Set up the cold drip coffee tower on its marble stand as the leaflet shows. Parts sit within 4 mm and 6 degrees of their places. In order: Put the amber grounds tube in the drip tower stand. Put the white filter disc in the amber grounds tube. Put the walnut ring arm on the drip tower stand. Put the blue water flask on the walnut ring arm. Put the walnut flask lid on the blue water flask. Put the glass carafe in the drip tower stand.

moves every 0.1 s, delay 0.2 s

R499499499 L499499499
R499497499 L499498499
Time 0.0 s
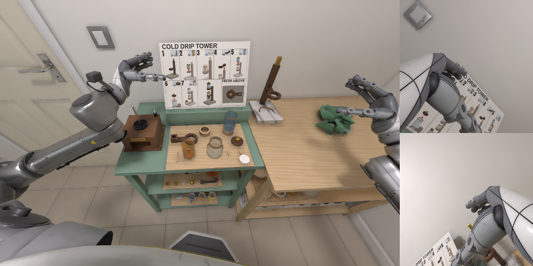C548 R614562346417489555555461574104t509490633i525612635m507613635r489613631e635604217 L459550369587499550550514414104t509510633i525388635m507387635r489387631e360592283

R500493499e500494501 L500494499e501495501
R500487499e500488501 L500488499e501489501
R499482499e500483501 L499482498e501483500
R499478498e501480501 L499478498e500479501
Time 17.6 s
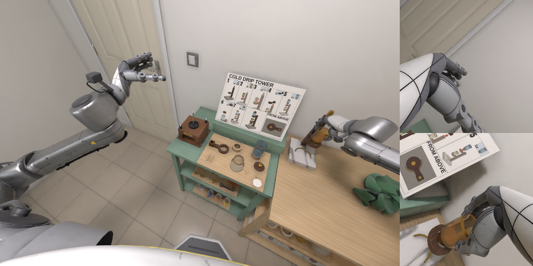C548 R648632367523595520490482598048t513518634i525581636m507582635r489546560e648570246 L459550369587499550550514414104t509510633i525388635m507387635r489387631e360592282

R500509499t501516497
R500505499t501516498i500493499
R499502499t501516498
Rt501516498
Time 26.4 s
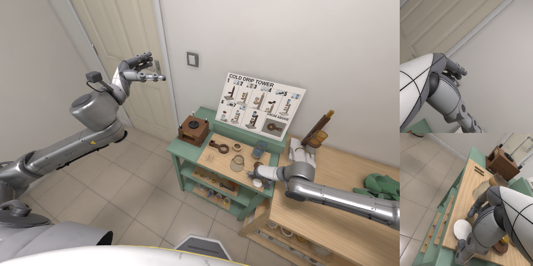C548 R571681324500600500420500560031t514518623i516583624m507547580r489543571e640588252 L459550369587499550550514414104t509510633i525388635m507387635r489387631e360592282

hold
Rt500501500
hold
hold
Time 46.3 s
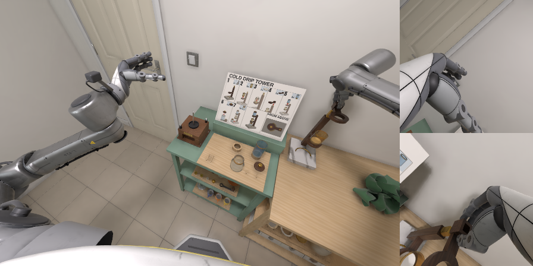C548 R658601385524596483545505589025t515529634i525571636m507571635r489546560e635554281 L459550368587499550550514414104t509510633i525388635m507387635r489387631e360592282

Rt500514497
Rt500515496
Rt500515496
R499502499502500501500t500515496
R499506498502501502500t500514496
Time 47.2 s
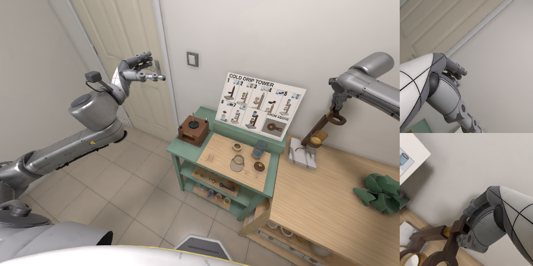C548 R657604385522596484546504589025t515529634i525570636m507571635r489546560e635556281 L459550368587499550550514414104t509510633i525388635m507387635r489387631e360592282

R499512498t500514497e498504503
R500512498t499514497
R500512499t499514497
R500509499t499515496m500495498
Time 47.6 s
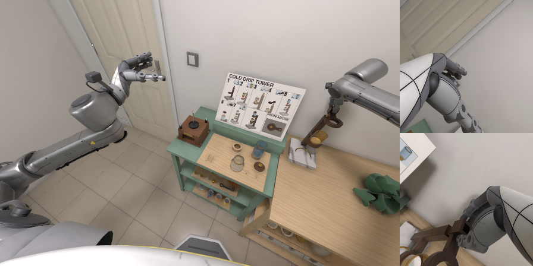C548 R657609385522596485546504589025t515529634i525570636m507571635r489546560e635558280 L459550368587499550550514414104t509510633i525388635m507387635r489387631e360592282

R499506499t499515496
R499503498t499515496
R500501498t499515496i499492498
R500500499t499515496
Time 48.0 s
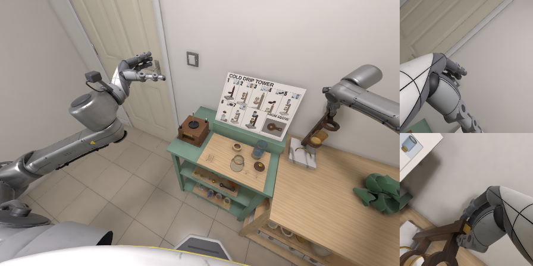C548 R657613385522596485546504589025t515529634i525570636m507571635r489546560e635560280 L459550368587499550550514414104t509510633i525388635m507387635r489387631e360592282

Rt499514497m500495499
Rt499515497
Rt499511497i500494498m500497499
Rt500504499i500498499m500499499
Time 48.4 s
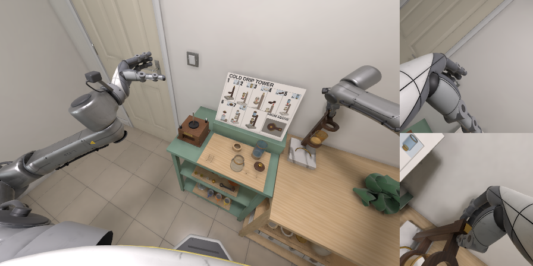C548 R658613385522596485546503589025t515529634i525570636m507571635r489546560e635560281 L459550368587499550550514414104t509510633i525388635m507387635r489387631e360592282

Rt500500499i500501500m500500499
Rt500499500m500501500
Ri500501500m500501500
Rt500499500i500501500m500501500
Rt500498500i500503500m500503500
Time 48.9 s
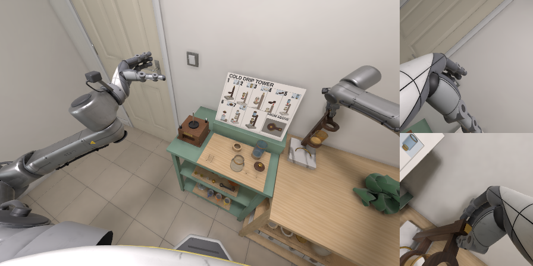C548 R657613385522596485546504589029t515527634i525572636m507572635r489546560e635560280 L459550368587499550550514414104t509510633i525388635m507387635r489387631e360592282

Rt500497500i500503500
hold
Rt500499500i500503500m500501500r500498505
Rt500501500i500502500r500497507
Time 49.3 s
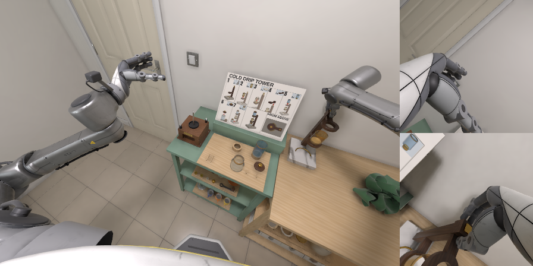C548 R657613385522596485546504589034t514524634i525574636m507575635r489546560e635560280 L459550368587499550550514414104t509510633i525388635m507387635r489387631e360592282

Ri500501500m500501501r500497507
Rr500499506
hold
Rr500501503
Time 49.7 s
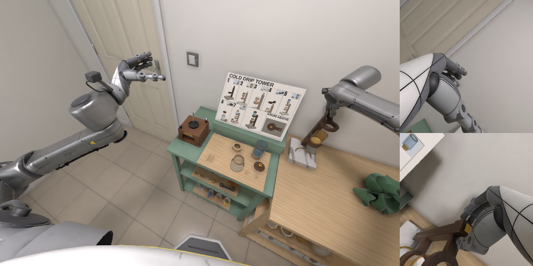C548 R657613385522596485546503589035t514525634i525576636m507576635r489543568e635560280 L459550368587499550550514414104t509510633i525388635m507387635r489387631e360592282

Rt500499500i500501500m500502500
R499495498t499495500i500505500m500505500r500500501
R499491498t499492500i500508500m500508500
R500484499t498490500i500510500m500510500
R498480499500499500500t498490500i500509500m500510500
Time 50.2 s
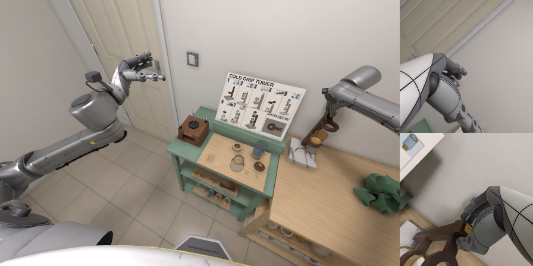C548 R657613385522596485546504589038t514524634i525578636m507578636r489544571e635560280 L459550368587499550550514414104t509510633i525388635m507387635r489387631e360592282

R490481496501496500500i500506500
R480486493502491500500
R468493489502487500500
R457500487503484501500e510500483
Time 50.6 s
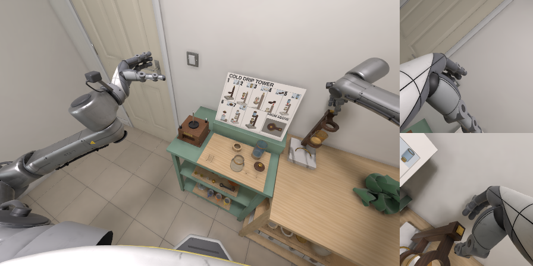C548 R655605384523596487542502591062t512511634i525590636m507590636r489543571e637556277 L459550368587499550550514414104t509510633i525388635m507387635r489387631e360592282

R452506486504482501500e510500482
R451510486504481501500e508504484
R451513486503481502500
R451515486503481502500
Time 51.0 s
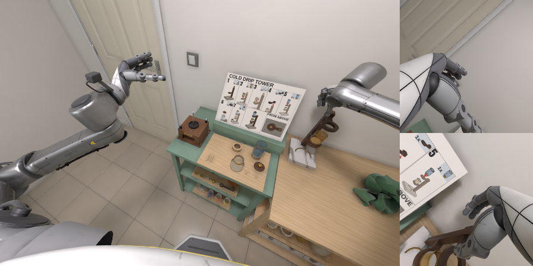C548 R639606381525597496522498597063t512511634i525590636m507591636r489543571e641556270 L459550368587499550550514414104t509510633i525388635m507387635r489387631e360592282

R452517486503481501500
R453518486504481501500
R454520486504481502500
R455522486503481502500
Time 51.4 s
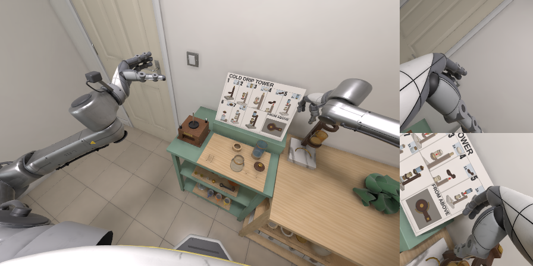C548 R616613375524597510491492599063t512511634i525590636m507591636r489543571e644561263 L459550369587499550550514414104t509510633i525388635m507387635r489387631e360592282

R456525487503480501500
R457528487504480501500
R460531488504481501500e496519499
R464534489504481501500
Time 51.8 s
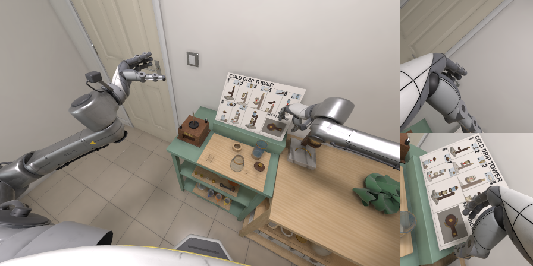C548 R597622370519596521463487592063t512511634i525590636m507591636r489543571e643569261 L459550369587499550550514414104t509510633i525388635m507387635r489387631e360592282

R471536491503482501500
R479536493503484502500
R488528495503489501500
R496518497502493501500
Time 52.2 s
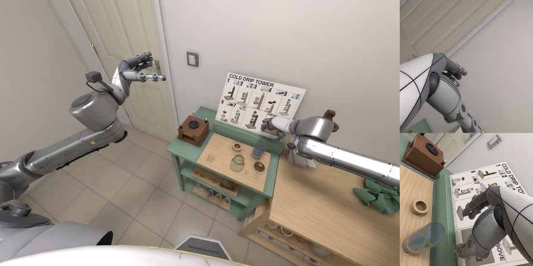C548 R582637367511595530440482578063t512511634i525590636m507591636r489543571e641577261 L459550369587499550550514414104t509510633i525388635m507387635r489387631e360592282

R499509498
R500502499500499500500
hold
R500499499
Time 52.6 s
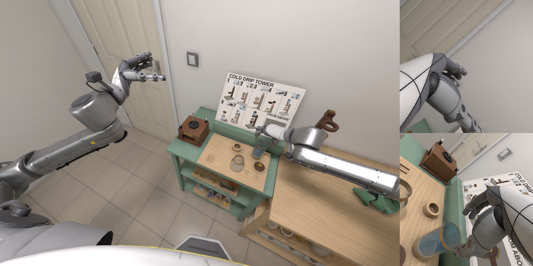C548 R580644366507594533433480572063t512511634i525590636m507591636r489543571e640580261 L459550369587499550550514414104t509510633i525388635m507387635r489387631e360592282

R500500499
R500503499
R501508499
R501515499
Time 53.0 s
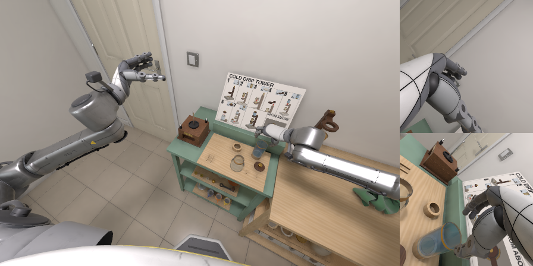C548 R580644366507594533433480572063t512511634i525590636m507591636r489543571e640580261 L459550369587499550550514414104t509510633i525388635m507387635r489387631e360592282

R500521498
R499523498
R500521499
R500517499
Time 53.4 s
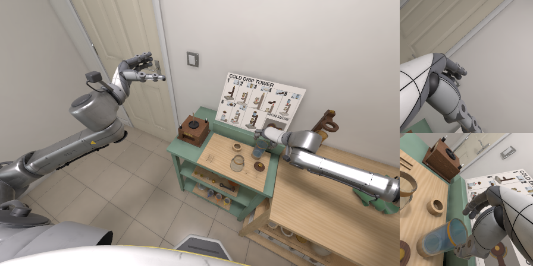C548 R580651366507594533433480572063t512511634i525590636m507591636r489543571e639584260 L459550369587499550550514414104t509510633i525388635m507387635r489387631e360592282

R500511499
hold
hold
hold
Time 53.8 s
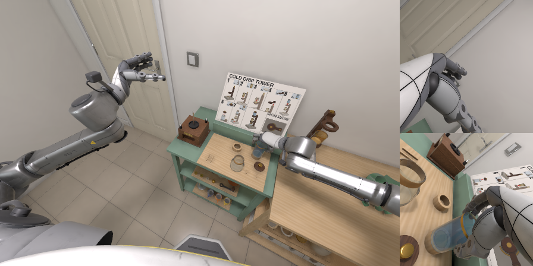C548 R580659366507594533433480572063t512511634i525590636m507591636r489543571e636590260 L459550369587499550550514414104t509510633i525388635m507387635r489387631e360592282

hold
hold
R501500499
hold
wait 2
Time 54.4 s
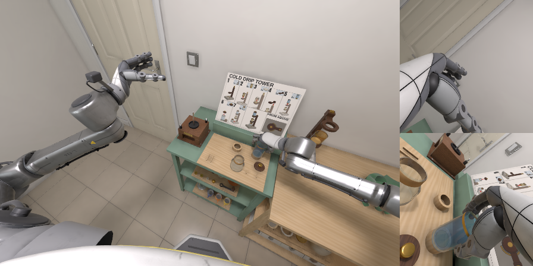C548 R580659366507594533433480572063t512511634i525590636m507591636r489543571e636590260 L459550369587499550550514414104t509510633i525388635m507387635r489387631e360592282

Rt501505500i500497500m500496500
Rt501506500i500494500m500493500
Ri500491500
Rt500499500i500495500m500494500
Rt500501500i500499500m500499500
Rt500507499i500498499m500497499r500500499
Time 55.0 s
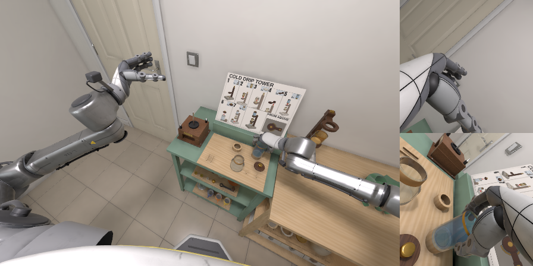C548 R580659366507594533433480572054t513514634i526584636m507585636r489543571e636590260 L459550369587499550550514414104t509510633i525388635m507387635r489387631e360592282

Rt501514498i500496499m499496498r500500497
Rt501517498i499494499m499493498
Rt501515498r500500497
Rt501515498i499492499m500492498r500500497
Rt501515498r500500497
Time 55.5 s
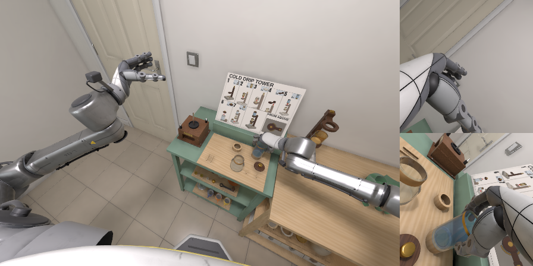C548 R580659366507594533433480572052t513516634i526584635m507585635r489543569e636590260 L459550369587499550550514414104t509510633i525388635m507387635r489387631e360592282

Rt501515498r500500497
Rt501515498r500501497
R500496499t501515498m500492499r500501497
R499493499t501515498r500501497
R499487499t500515498
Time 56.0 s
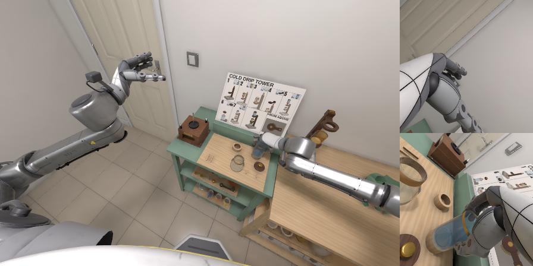C548 R580659366507594533433480572052t513516634i526583635m507584635r489544563e636589260 L459550369587499550550514414104t509510633i525388635m507387635r489387631e360592282

R499479499t500515498r500501498
R503467499500503500500t500515498
R508455499500508500500t500516498r500502499
R514450499500511501500t500515498
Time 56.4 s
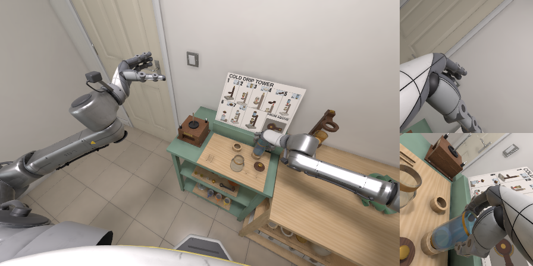C548 R581650366508594533434480573052t513516634i526583635m507584636r489545561e639584260 L459550369587499550550514414104t509510633i525388635m507387635r489387631e360592282

R520449499500513500500t500515498
R526451499500513500500t500515498
R530453500501513500500t500516498
R533455500501514500500t500516498e509470494
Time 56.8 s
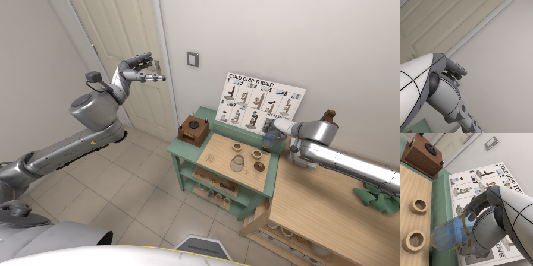C548 R589629366513594531449480584052t513516634i526583635m507584636r489547560e644574256 L459550369587499550550514414104t509510633i525388635m507387635r489387631e360592282

R535456500500514500500t500515498
R535457499500513500500t500515498
R537459499500513499500t500516498
R539461500500513499500t500516498
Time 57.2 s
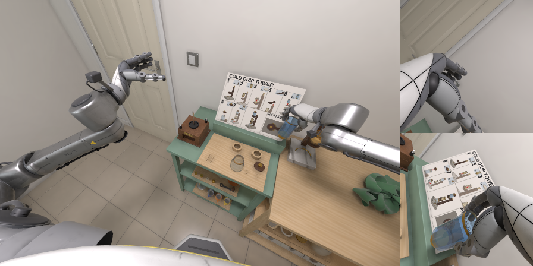C548 R605610366519594528467479592052t513516634i526583635m507584636r489547560e648561252 L459550369587499550550514414104t509510633i525388635m507387635r489387631e360592282

R540462500500513500500t500516498
R541464500500513500500t500516498
R543466500501514499500t500516498
R545470499501514499500t500516498
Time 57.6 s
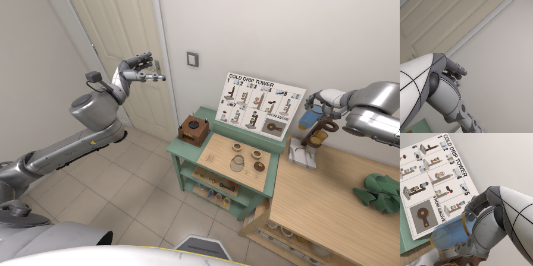C548 R622594366524594524486479597052t513516634i526583635m507584636r489547560e649550248 L459550369587499550550514414104t509510633i525388635m507387635r489387631e360592282

R546476499500513499500t500516498
R543487500500511499500t500516498
R533503500501510500500t500516498
R521513499501508499500t500516498
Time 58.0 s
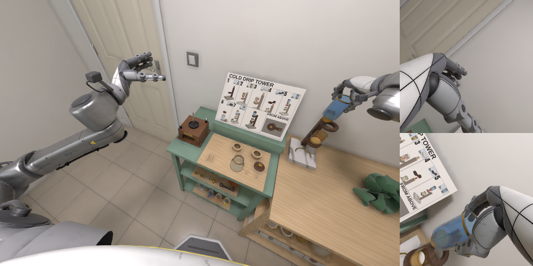C548 R642585367528594519504479598052t513516634i526583635m507584636r489547560e650545246 L459550369587499550550514414104t509510633i525388635m507387635r489387631e360592282

R510515499500505499500t500516498
R502511499500503499500t500516498e500506505
Rt500516498e500503504
Rt500516498
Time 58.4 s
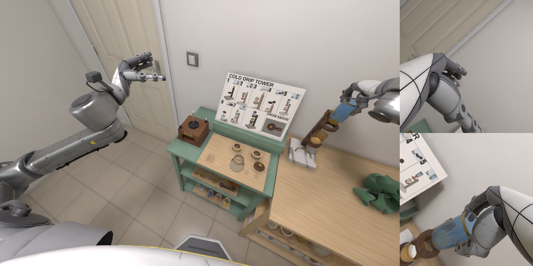C548 R649590367530594517513479597052t513516634i526583635m507584636r489547560e650548246 L459550369587499550550514414104t509510633i525388635m507387635r489387631e360592282

Rt500515498
Rt499515498
R500499499t499516498
R500500499t499516498
R499503499t499516498
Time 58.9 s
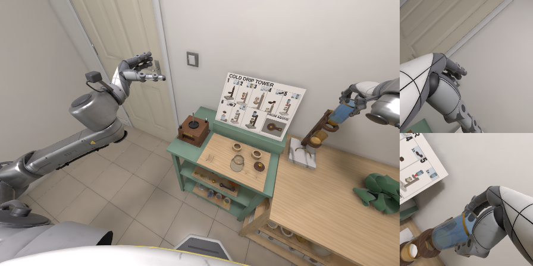C548 R648591367531594517513478597052t513516634i526583635m507584636r489547560e650548246 L459550369587499550550514414104t509510633i525388635m507387635r489387631e360592282

R499506499499500499500t499516498
R499507499t499516498
R499508499t499516498
R499510499t499516498
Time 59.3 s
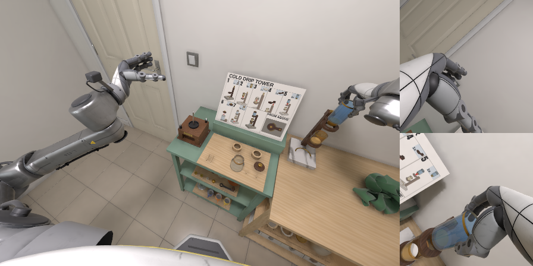C548 R649593367531594516513479597052t513516634i526583635m507584636r489547560e650550247 L459550369587499550550514414104t509510633i525388635m507387635r489387631e360592282

R499511499t499516498
R500509500t499516498
R500507500t499516498
R500504499t499515498
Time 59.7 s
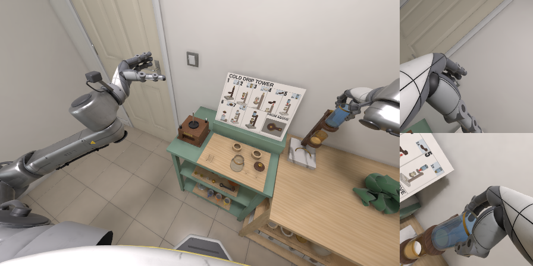C548 R649597367531594516513479597052t513516634i526583635m507584636r489547560e650552247 L459550369587499550550514414104t509510633i525388635m507387635r489387631e360592282

R500502499t499515498
Rt499516498
Rt499516498
Rt499516498m500493498
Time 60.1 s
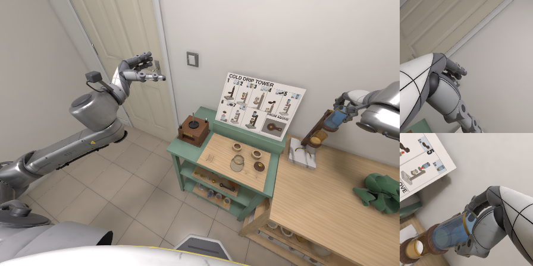C548 R649600367531594516513479597052t513515634i526583635m507584636r489547560e650553247 L459550369587499550550514414104t509510633i525388635m507387635r489387631e360592282

Rt499516498
R500499499t499516498
Rt499516498
Rt499516498
Rt499516498
Rt499516498
Rt499516498
Rt499516498
Rt499516498
Rt499515498i499494499
Rt499507499i500497500m500497499
Rt500499500i500501500m500500501
Rm500501500
Ri500501500
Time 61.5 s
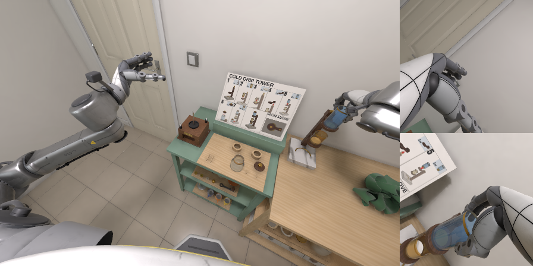C548 R649600367531594516513479597053t513514634i526583635m507584635r489547560e650553247 L459550369587499550550514414104t509510633i525388635m507387635r489387631e360592282

Rt500499500i500501500m500501499
Ri500502500m500502500
Rt499496500i500506500m500506500r500499501
Rr500498505
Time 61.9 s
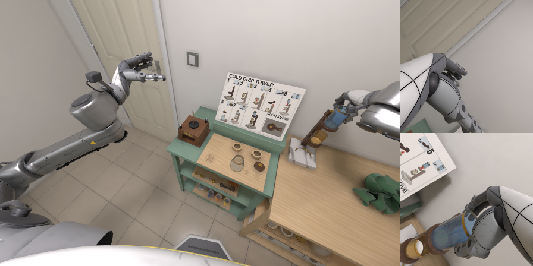C548 R649600367531594516513479597057t512512634i526585635m507585635r489547560e649553247 L459550369587499550550514414104t509510633i525388635m507387635r489387631e360592282

Rt500498500r500497507
Rt500501500r500498507
R499496499r500499506
R499493499
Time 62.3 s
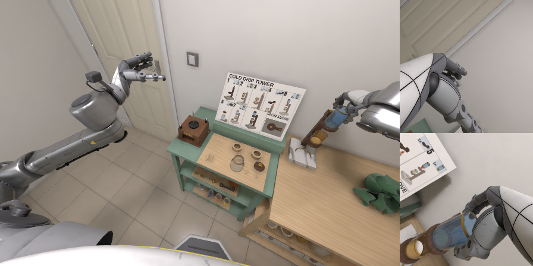C548 R649600367531594516513479597064t512510634i526590635m507591635r489544567e649553247 L459550369587499550550514414104t509510633i525388635m507387635r489387631e360592282

R499486499
R500477499r500500501
R500471499
R499469499
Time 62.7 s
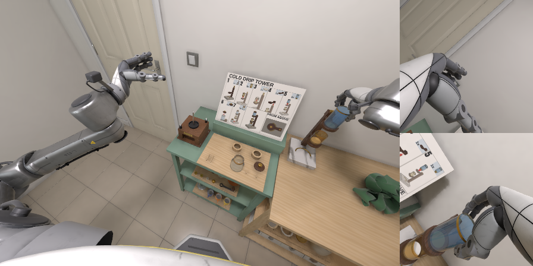C548 R649594367531594516513479597064t512511634i526590635m507591635r489543571e649550247 L459550369587499550550514414104t509510633i525388635m507387635r489387631e360592282

R498474499
R499482499
R499491499
hold
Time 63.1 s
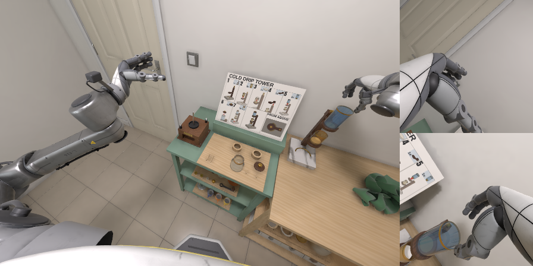C548 R649584367531594516513479597063t512511634i526590635m507591635r489543571e650546247 L459550369587499550550514414104t509510633i525388635m507387635r489387631e360592282

hold
R500499498
hold
Ri500501500
R499499499t500498500i499504501m499493498
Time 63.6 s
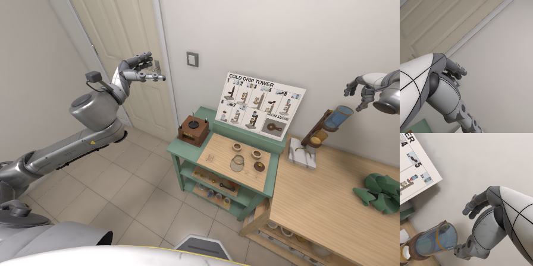C548 R649583367531594516513479597064t512511634i526590635m507591635r489543571e650545247 L459550369587499550550514414104t509510633i525388635m507387635r489387631e360592282

Rt499491501i496512501m498473486
Rt497484500i494516500m499462467
Rt498484499i494513499m501467452
Rt498488498i494510498m502484462
Rm501496481
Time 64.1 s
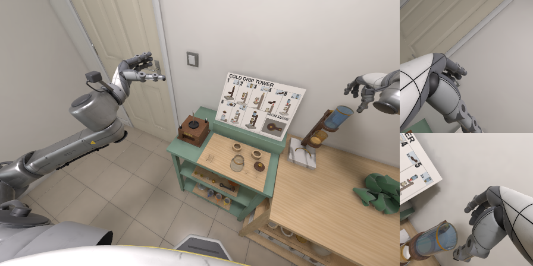C548 R649583367531594516513479597065t510502635i522602636m505563619r489543571e650545247 L459550369587499550550514414104t509510633i525388635m507387635r489387631e360592282

Rm500500494
Rm500500498
R498500499t501505501i500498501
R493503497500498500500t501508501i500495501
R486508495499496500500t502511501i500492501
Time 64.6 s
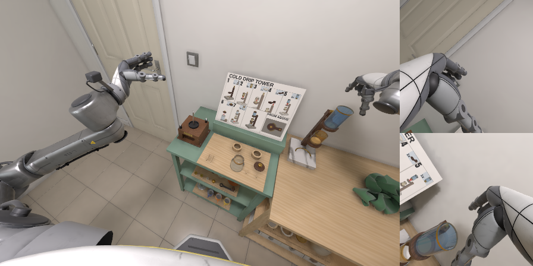C548 R649583367531594516513479597074t509490633i516612634m507547581r489543571e649546247 L459550369587499550550514414104t509510633i525388635m507387635r489387631e360592282

R476515492499493500500t502510500i500490500
R466523489499491499500t502510500i500490500
R460529487498489499500t502510500i500490500
R457531487497488499500t502510500i500490500
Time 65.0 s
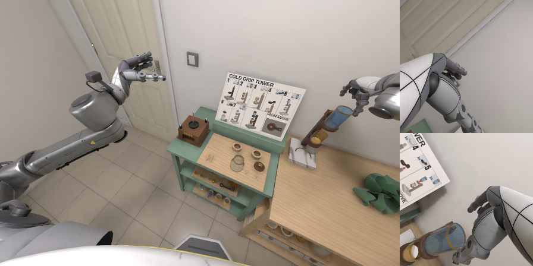C548 R641588365531594517505480598055t511503634i516601635m507547580r489543571e650548245 L459550369587499550550514414104t509510633i525388635m507387635r489387631e360592282

R457532487497487499500t502511500i500489500e499514503
R457533486498487499500t502510500i500489500e499514502
R458535486498487500500t501509500i500489500
R459535487498488500500t501508500i500490500
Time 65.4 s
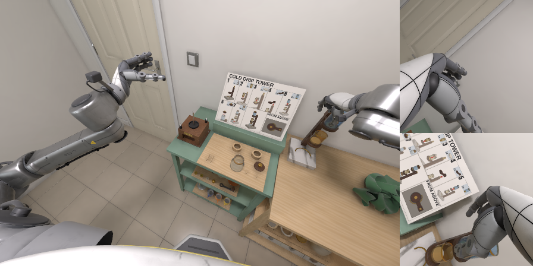C548 R623603360530594519487484598036t513516634i516588635m507547580r489543571e650554245 L459550369587499550550514414104t509510633i525388635m507387635r489387631e360592282

R460536488497488499500t501507500i500495500
R461537488497487499500t501505500i500495500
R463539488498487500500t500502500i500496500
R463541488498487500500t500499500i500498500
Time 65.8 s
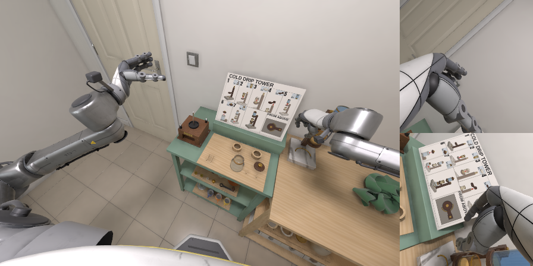C548 R605618355527594521469488594021t514525634i516577635m507547580r489543571e648564248 L459550369587499550550514414104t509510633i525388635m507387635r489387631e360592282

R466542489498487499500t500505499i500494499m500500498r500500499
R468544490498488499500t500501500i500499500m499500500r500500501
R472546491498488499500t500503499i500497499r499500500e489527509
R477548492497488499500t500499500i500502500m500500501r500500501
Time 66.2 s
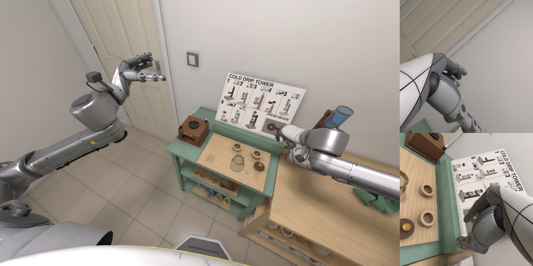C548 R589637350524594523451491587015t515528634i516572635m507547579r489543571e645578250 L459550369587499550550514414104t509510633i525388635m507387635r489387631e360592282

R483547494498488500500
R489542495498489500500t500499501
R495530496499493500500
R498518498500496500500
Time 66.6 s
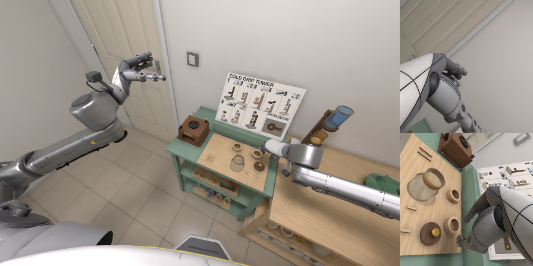C548 R580658348521595524436495577016t515528634i517574635m507547580r489543572e640587253 L459550369587499550550514414104t509510633i525388635m507387635r489387631e360592282

R499508499500498500500
hold
hold
R501500499
